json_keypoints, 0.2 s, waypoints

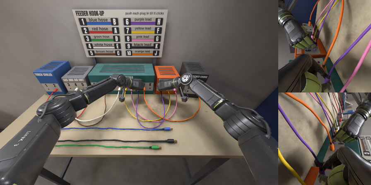R 712 -148 66, 67 3 -74, -4 100 0, 1, tips 16 35 124, 16 59 126, 7 45 63, -10 43 56, -22 42 51. L 710 16 66, 67 1 -74, -1 100 0, 2, tips 16 -35 124, 16 -58 126, 7 -45 63, -10 -43 56, -22 -42 51. Base. Camera 110 0 515, 79 1 -62, 1 -100 0
{"right": {"points": [631.5, -151.4, 155.3, 712.0, -158.5, 65.9, 711.2, -137.3, 66.0], "thumb": [15.9, 35.4, 123.6], "index": [15.8, 58.7, 125.9], "middle": [6.7, 44.6, 62.7], "ring": [-10.4, 43.2, 55.8], "little": [-22.2, 42.0, 50.7]}, "left": {"points": [629.9, 15.0, 155.2, 710.1, 26.8, 66.1, 710.3, 4.8, 66.0], "thumb": [16.1, -34.5, 123.7], "index": [15.8, -57.8, 125.7], "middle": [6.9, -45.2, 62.9], "ring": [-9.9, -43.3, 55.7], "little": [-21.7, -41.7, 50.9]}, "base": [0.0, 0.0, 0.000]}

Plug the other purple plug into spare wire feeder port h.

{"right": {"points": [629.5, -156.8, 150.4, 715.2, -161.6, 66.0, 714.1, -141.6, 66.0], "thumb": [19.4, 67.4, 108.1], "index": [22.3, 25.3, 108.4], "middle": [6.6, 44.8, 63.4], "ring": [-10.7, 42.7, 55.6], "little": [-21.7, 42.0, 50.6]}, "left": {"points": [628.5, 22.3, 151.1, 713.3, 30.6, 66.1, 712.8, 10.6, 66.0], "thumb": [19.1, -67.0, 108.2], "index": [22.8, -25.3, 108.1], "middle": [6.8, -44.4, 62.6], "ring": [-10.0, -43.6, 55.4], "little": [-20.9, -40.9, 50.8]}, "base": [0.1, 0.0, 0.000]}
